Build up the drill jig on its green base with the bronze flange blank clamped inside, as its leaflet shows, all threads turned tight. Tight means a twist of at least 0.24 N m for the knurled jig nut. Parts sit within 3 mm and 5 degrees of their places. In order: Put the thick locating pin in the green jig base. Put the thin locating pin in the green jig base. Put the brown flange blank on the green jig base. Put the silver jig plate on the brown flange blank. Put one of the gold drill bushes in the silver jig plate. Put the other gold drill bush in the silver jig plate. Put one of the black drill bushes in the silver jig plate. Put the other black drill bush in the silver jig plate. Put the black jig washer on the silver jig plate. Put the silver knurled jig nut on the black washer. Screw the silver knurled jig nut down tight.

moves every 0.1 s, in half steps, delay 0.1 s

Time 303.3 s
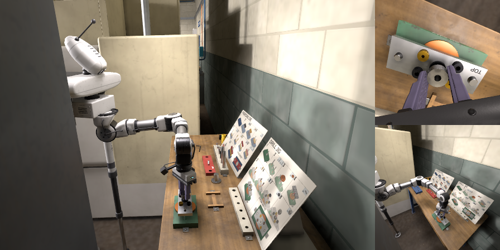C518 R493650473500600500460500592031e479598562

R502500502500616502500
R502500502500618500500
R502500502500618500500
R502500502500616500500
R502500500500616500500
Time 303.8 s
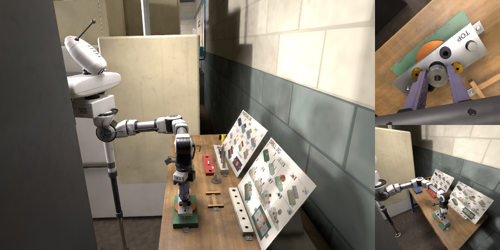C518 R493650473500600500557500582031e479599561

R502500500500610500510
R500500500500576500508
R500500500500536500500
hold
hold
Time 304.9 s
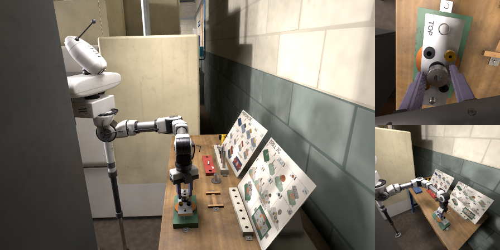C518 R493650473500600500582500558039e479599561

R500500500500382500500e500500502
R500500500500382500500
R500500500500382500500
R500500500500382498500
R500500500502382498500
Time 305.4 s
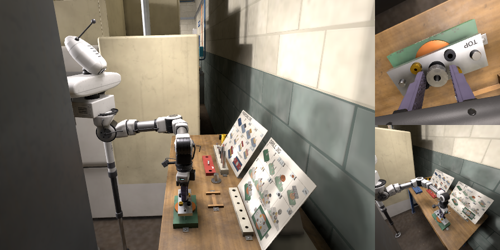C518 R493650473500600500503500600039e479599562

R500500500502382500500
R500500500500382500500
R500500500500382498500
R500500500500382498500
R500500500500382500500
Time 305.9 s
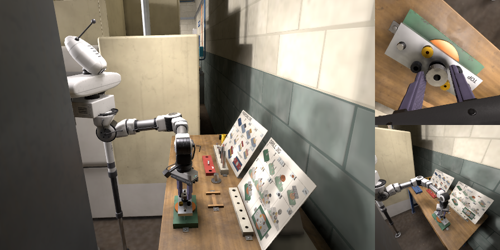C518 R493650473500600500411500545039e479595561

R500500500500382500500
R502500500500382500500
R500500500500382498500
R500500500500382498500e498492504
R500498500500382500500
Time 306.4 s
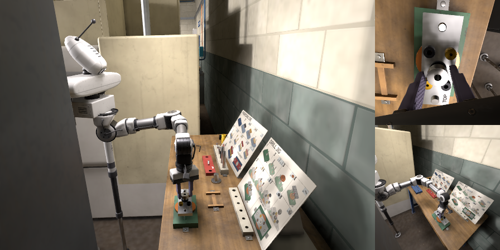C518 R493650473500600500415500447039e479592562

R500500500500382500500
R500500500502382500500
R500500500502384500500
R500498500500382498500
R500500502500382498500
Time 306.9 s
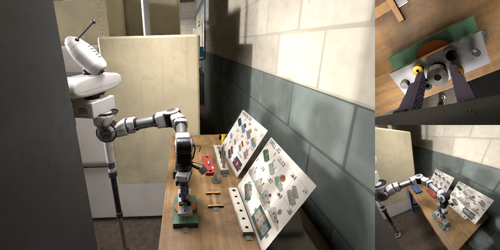C518 R493650473500600500501500400039e478589561

R500500500500382500500
R500500500500382500500
R500500500502382500500e498488496
R500500500502382500500
R500500500500390500461
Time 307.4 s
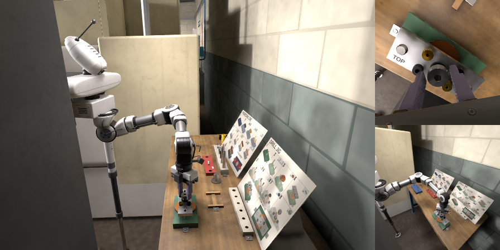C518 R493650473500600500581500441039e477585561

R500500500500432498500
R500500500500484500500
R500500500500544500500
R500500500500588500500
R500500500500612500500
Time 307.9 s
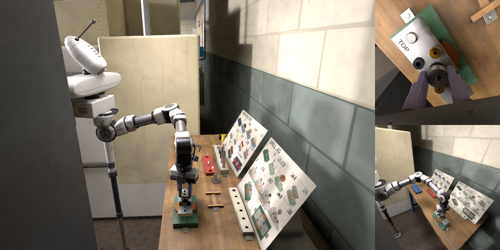C518 R493650473500600500587500450031e477585561

R500500500500618502500
R498500500500618502500
R498500500500616502500
R498500500500616502500
R498500502500616502500
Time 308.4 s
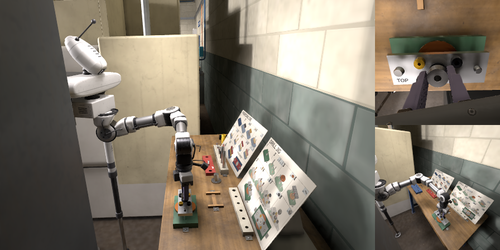C518 R494650473500600500503500400031e478589561

R498500502500618502500e504524504
R498500502500618502500
R498500502500618502500
R498500502500616502500
R498500504500616502500
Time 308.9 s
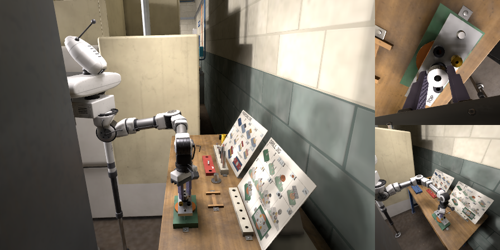C518 R493650473501600500422501437031e479592561

R498500504500616502500
R498500504500618502500
R500500504500618502500
R500500504500616502500
R500500504502616502500
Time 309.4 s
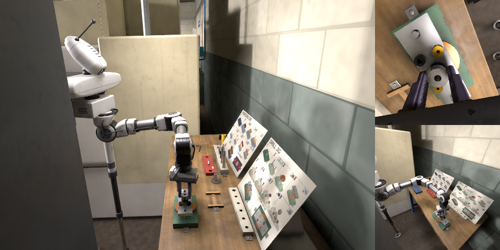C518 R493650473500600499410501543031e479596562

R500500504502616502500
R502500504502616502500
R502500504500616502500e502518498
R502500502500618500500
R502500502500618500500
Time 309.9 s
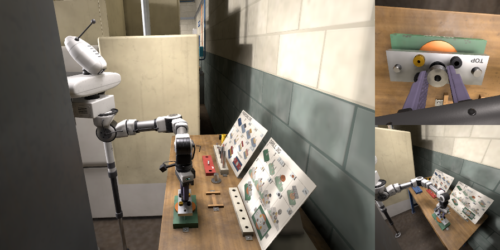C518 R493650473500600500489500599031e479599562

R502500502500616500500
R502500502500616500500
R502500502500616500500
R502500500500618500500
R502500500500610500510
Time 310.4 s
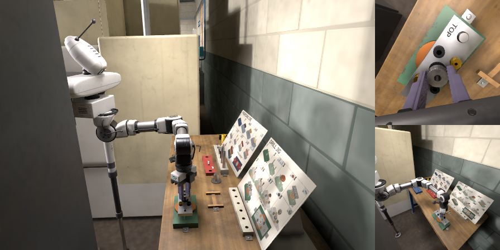C518 R493650473500600500572500570031e479600561

R502500500500574502508
R500500500500534502500
R500500500500510500500
hold
hold
